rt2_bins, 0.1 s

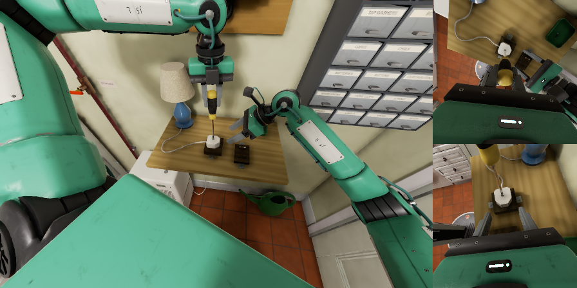R 490 179 954, -22 65 -72, 95 33 0, 63. L 463 244 1084, 0 0 -100, 58 -82 1, 28. Camera 124 40 1331, 58 32 -75, 49 -87 0

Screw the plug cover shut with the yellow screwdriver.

0 128 128 128 128 128 128 110 128 128 128 128 128 170 255
